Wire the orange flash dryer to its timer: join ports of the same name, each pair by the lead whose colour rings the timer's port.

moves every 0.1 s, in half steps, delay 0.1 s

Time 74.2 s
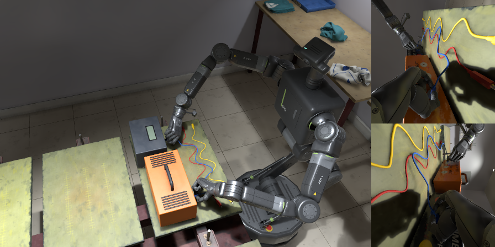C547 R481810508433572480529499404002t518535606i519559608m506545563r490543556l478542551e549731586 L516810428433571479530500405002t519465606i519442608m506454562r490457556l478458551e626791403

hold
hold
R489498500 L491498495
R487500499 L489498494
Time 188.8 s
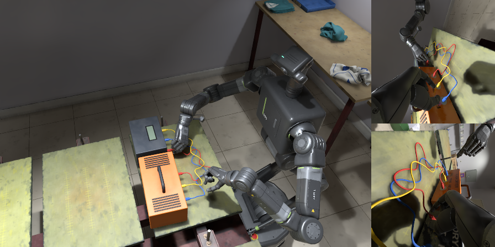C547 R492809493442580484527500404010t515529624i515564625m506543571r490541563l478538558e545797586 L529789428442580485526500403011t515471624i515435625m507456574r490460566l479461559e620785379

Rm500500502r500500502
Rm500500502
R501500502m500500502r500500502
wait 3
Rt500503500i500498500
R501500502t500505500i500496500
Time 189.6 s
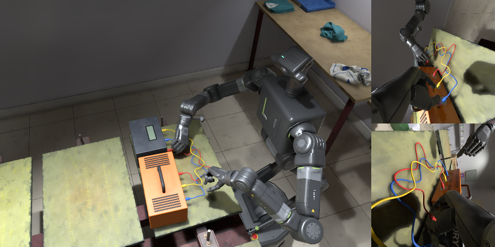C547 R492809493442580484527500404011t515529624i515565625m506543574r490541566l478539559e545797586 L529789428442580485526500403011t515471624i515435625m507456574r490460566l479461559e620785379

hold
Rt500504500i500496500
Rt500504500i501496500
Rt500504500i501496500
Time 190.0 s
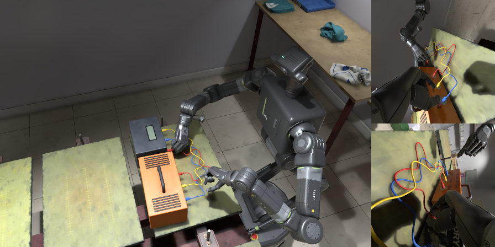C547 R492809493442580484527500404003t515535624i516560625m506543574r490541566l478539559e545797586 L529789428442580485526500403011t515471624i515435625m507456574r490460566l479461559e620785379

Rt500504500i501496500
Rt500502499i500498499r500500499
Rt500505498i500495498m500500498r500500498l501501499
Rt500506498i500495498m500500497r500500497l501501497
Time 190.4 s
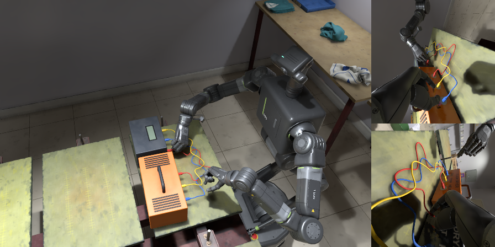C547 R492809493442580484527500404000t516537624i516557625m506543574r490541566l478539559e545797586 L529789429442580485526500403011t515471624i515435625m507456574r490460566l479461559e620785379

Rt500503499i500498499r500500497
Rm500500497r500500497
Rt500503499i500498499m500500497r500500497l500500498
Rm500500497l500500498
Ri501497499m500500497r499501498
Rt500504499m500500497r499501498l500501498
hold
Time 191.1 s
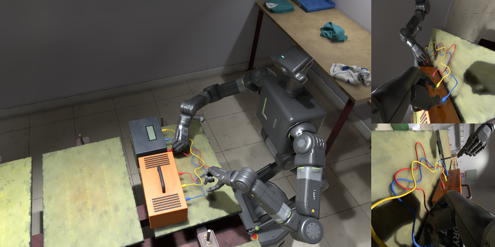C547 R492809493442580484527500404000t516538624i516557624m507544568r490541560l479540555e545797586 L529789428442580485526500403011t515471624i515435625m507456574r490460566l479461559e620785379

Ri500496499r500501498
Rm500500499
Rt500504499
R498494501t500505498i501495498m500501498r500500499l500500499
R494488501t500506498l500501499
R489486500i501494498m500501498r500501498
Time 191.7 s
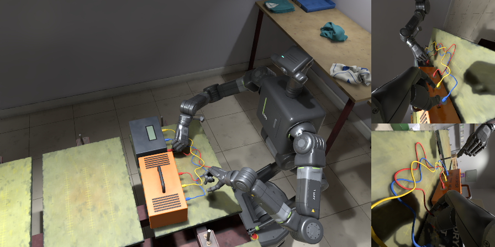C547 R491808493442580484528500404000t516538624i516556624m507545565r490542558l478541553e545797586 L529789429442580485526500403011t515471624i515435625m507456574r490460566l479461559e620785379

R485492500t500507498i501493498l500501499
R480496500t499509497i501492498
R478498499t498510497i501491497m500500499
R475498498t498510497r500500499
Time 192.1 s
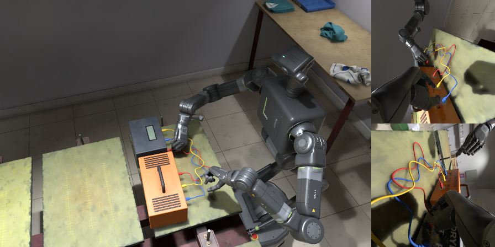C547 R491807493443580483528500404000t519539623i517556624m507545564r490543557l478542552e544796585 L530789429442580485526500403011t515471624i515435625m507456574r490460566l479461559e620785379

R473500499
Rl500500499
R474502505
R473502508
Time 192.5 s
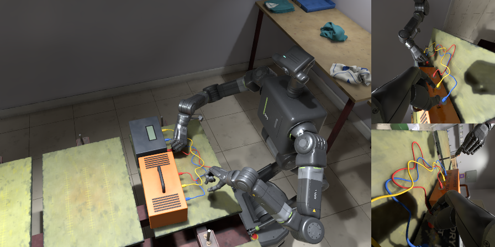C547 R490807492443581483529500404000t520540623i517556625m507545563r490543556l478542551e543796584 L530789429442580485526500403011t515471624i515435625m507456574r490460566l479461559e620785379

hold
hold
R476502511
R477504513i501489496
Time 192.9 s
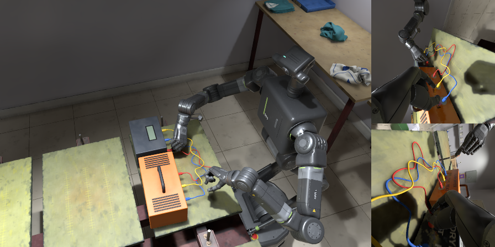C547 R490807492443580483529500404000t520540623i516557625m507545563r490543556l478542551e543796584 L530789428442580485526500403011t515471624i515435625m507456574r490460566l479461559e620785379

R479504512t497509496
R478502510
R479500507
hold
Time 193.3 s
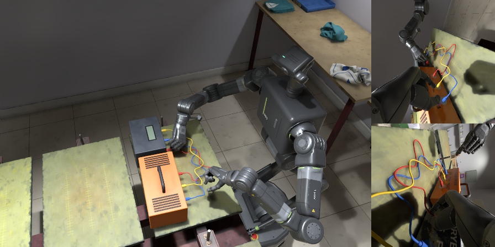C547 R489808494443580483529500404000t517539623i516556624m507545563r490543556l478542551e543796585 L530789429442580485526500403011t515471624i515435625m507456574r490460566l479461559e620785379

hold
hold
R493500508t499510497
R502500510t499505498i501494498m500500502r500499502l501500501
R505500511t499496500i500502500m500499503r500498507l501498505
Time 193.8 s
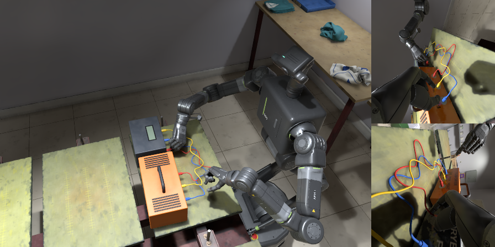C547 R489808494442580483528500404000t516540623i516556624m507545563r490543556l478542551e544796585 L530789428442580485526500403011t515471624i515435625m507456574r490460566l479461559e620785379

R507500510t499490501i499507501m500499509r500498506l501498506
R509492509t499489502i499507501l501498507
R508482507t499492501i499506500r500500502
R504470514i500503500m499499503r500500502l500499503
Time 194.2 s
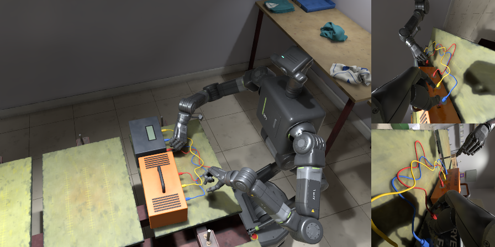C547 R490807495442580484528500404009t515530624i515564626m507544571r490541562l479539558e545796587 L529789429442580485525500403011t515471624i515435625m507456574r490460566l479461559e620785379

R499466527t500499500i500501500m499500502r500500502
R492470550r500500502
R487480568i500499500m500500501r500500502
R487488563
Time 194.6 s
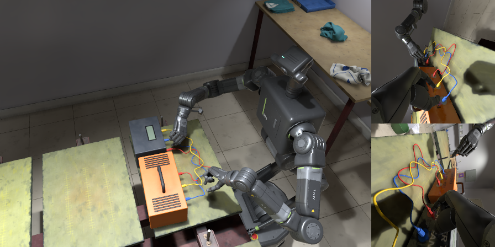C547 R489801502442580484527500404011t515528625i515566625m506544574r490540565l478539560e544793591 L529789428442580485525500403011t515471624i515435625m507456574r490460566l479461559e620785379

R491494544
R495498522
R499498507
R501498502
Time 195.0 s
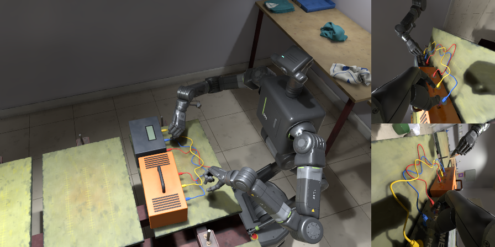C547 R488800510442580483528500404011t515528625i515565625m506543574r490540566l478539560e547791598 L529789429442580485526500403011t515471624i515435625m507456574r490460566l479461559e620785379

hold
hold
R497518499500502500500
R492536497
R494540496
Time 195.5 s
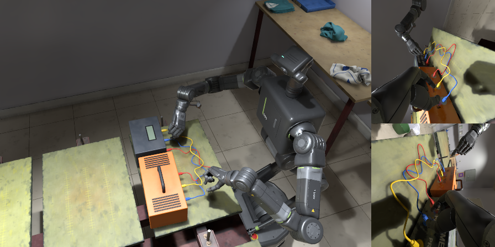C547 R487803510442580484527500404011t515528625i515565625m506543574r490540566l478539560e548792598 L529789429442580485526500403011t515471624i515435625m507456574r490460566l479461559e620785379

R497528497
R500514500
R503504501
hold
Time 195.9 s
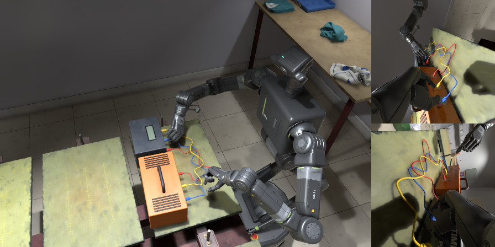C547 R486808509442580484527500404011t515528625i515565625m506543574r490540566l478539560e549793597 L529789429442580485526500403011t515471624i515435625m507456574r490460566l479461559e620785379

hold
hold
Rt500506500i500495500
hold
Ri500495500
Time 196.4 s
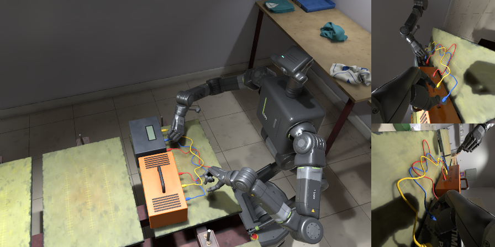C547 R486808509442580484527500404005t515532625i516561626m506543574r490540566l478539560e549793597 L529789429442580485526500403011t515471624i515435625m507456574r490460566l479461559e620785379

Rt500505500i500495500
Rt500502499i500498499
Rt500506498i501494498m500500499r500500499l501501499
Rt500501500i500499500m500501500r500500501l501500500
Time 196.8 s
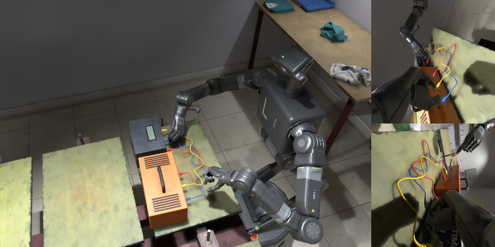C547 R486808509442580484527500404000t515536624i516557625m506543574r490540566l478539560e549793597 L529789429442580485526500403011t515471624i515435625m507456574r490460566l479461559e620785379

Rt500505499i500496499m500500499r500500499
Rt501508498i501492498m500500497r500500497l500500498
Rt501511496i502490496
Rm500500497r500500497l501500497
Rm500500497r500500497l501501497
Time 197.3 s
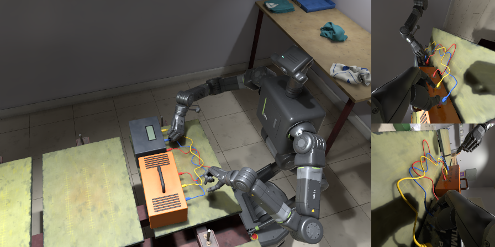C547 R486808509442580484527500404000t515538624i516555625m506544571r490540563l479539557e549793597 L529789429442580485526500403011t515471624i515435625m507456574r490460566l479461559e620785379

Rm500500497
Ri501491497m500500497r500500497l500500498
Rm500500497r500500497l500500498
hold
Rm500500497r500501498l500501498
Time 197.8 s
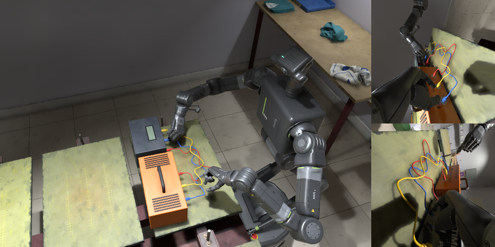C547 R486808509442580484527500404000t515538624i516555625m506544567r490540559l479540554e549793597 L529789429442580485526500403011t515471624i515435625m507456574r490460566l479461559e620785379

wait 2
Rt500508497i501493497
Rt500501499i500499499m500500502r500499502l500500502
Rt500494500i499507500m500500505r500499506l500499506
Rt500491501i499509501m500500509l500499504
Rt500491501i499510501
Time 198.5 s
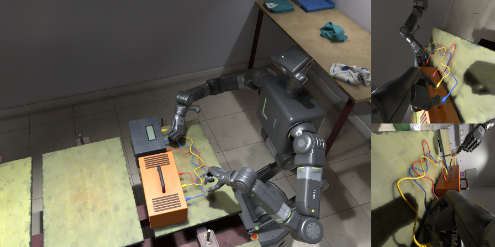C547 R486808509442580484527500404000t515535623i516558624m506544568r491540561l479540556e549793597 L529789429442580485526500403011t515471624i515435625m507456574r490460566l479461559e620785379

Rt500495501i499505501r499500502l500500502
Rr499500502
hold
Rr500500502l500500501
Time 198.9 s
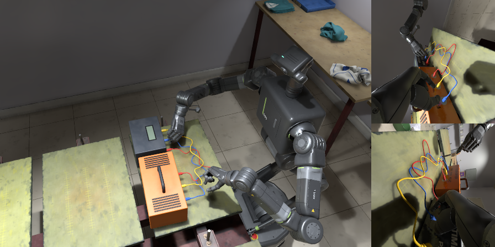C547 R486808509442580484527500404011t515529625i515565626m506544574r490540565l478540559e549793597 L529789429442580485526500403011t515471624i515435625m507456574r490460566l479461559e620785379

R500500500
R500502500
hold
hold
R501498502
